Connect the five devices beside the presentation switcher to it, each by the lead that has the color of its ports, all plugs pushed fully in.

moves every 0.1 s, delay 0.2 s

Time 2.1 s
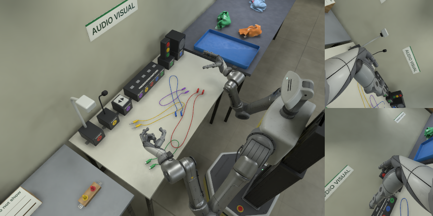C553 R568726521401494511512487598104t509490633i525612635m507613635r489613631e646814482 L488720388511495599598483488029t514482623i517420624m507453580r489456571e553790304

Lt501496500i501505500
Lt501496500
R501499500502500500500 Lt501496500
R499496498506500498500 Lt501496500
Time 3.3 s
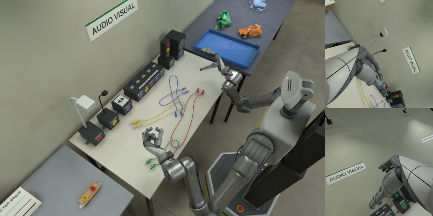C553 R560721514401508511503437578104t509490633i525612635m507613635r489613631e651810495 L488720388511495599598483488004t517465621i519435622m507453579r490456571e553790304

R483505479562503485500e525471547
R485511482566503486500e528466548
R487518486569503487500e530460547
R491524492571503488500e533455545
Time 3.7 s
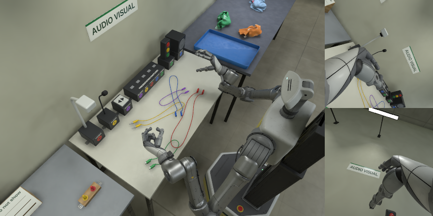C553 R553721506405518527485402511104t509490633i525612635m507613635r489613631e659800513 L488720388511495599598483488008t517467622i518432623m507453580r489456571e553790304

R495528498572502490500e535450542
R500532505572499491500e537446539
R506535512571497492500e538443534
R513536520569494494500
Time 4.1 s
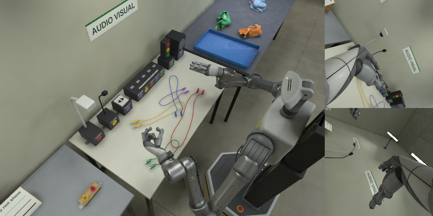C553 R548729503410499543466440427104t509490633i525612635m507613635r489613631e672783530 L488720388511495599598483488008t517467622i518432623m507453580r489456571e553790304

R520536526565491495500
R527536530561489495500e539440517
R533533533556487495500e538442511
R539529536551485495500e537443506
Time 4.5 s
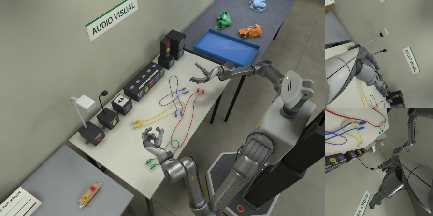C553 R552743509406474523470530409104t509490633i525612635m506613635r489613631e688761541 L488720388511495599598483488008t517467622i518432623m507453580r489456571e553790304

R544524537545484494500e535447501
R546520535539484494500e533452497
R547516532534484494500e529459495
R546512529528484495500e525466492
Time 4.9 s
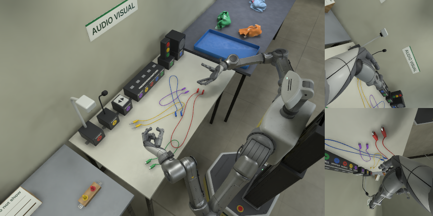C553 R567756521404478484489586450104t509490633i525612635m506613635r489613631e704740544 L489720388511495599598483488008t517467622i518432623m507453580r489456571e553790304

R543509525523486495500e522470492
R538506520518488496500e517476492
R532502516514490497500e513481493
R525502511509493497500e511486494
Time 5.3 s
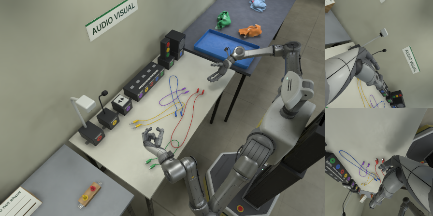C553 R586762531409497458503599488104t509490633i525612635m506613635r489613631e716725540 L489720388511495599598483488008t517467622i518432623m507453580r489456571e553791304

R516500507506495498500
hold
R502499500
hold
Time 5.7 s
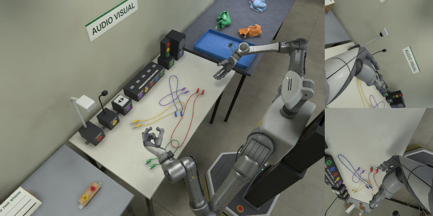C553 R597764536414508449507600503104t509490633i525612635m506613635r489613631e721718538 L489720388511495599598483488008t517467622i518432623m507453580r489456571e553790304

hold
hold
hold
hold
R501499499
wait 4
L500499500499500502500
L500498502498500505500
